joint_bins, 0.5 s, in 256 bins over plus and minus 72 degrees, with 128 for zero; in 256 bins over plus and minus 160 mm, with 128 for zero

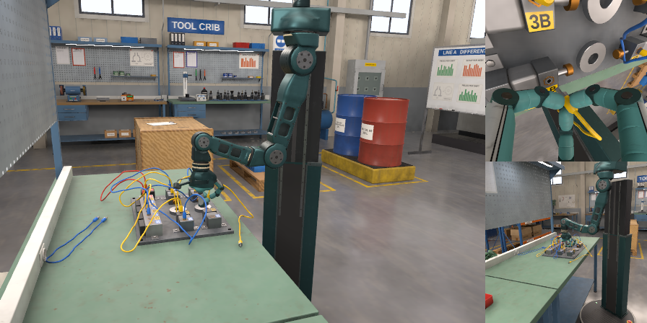R joints 65 8 102 6 -106 122, 157 -303 943, -55 5 -84, -83 8 55, 10, tips 0 -11 135, 12 7 136, -12 7 136. Torso joints 817. Base. Camera 1430 17 1414, -96 -15 -24, -16 99 2

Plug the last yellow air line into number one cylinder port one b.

128 128 127 128 129 129 0 128 128 128 128 128 128 128 128 128 128 128 128 128
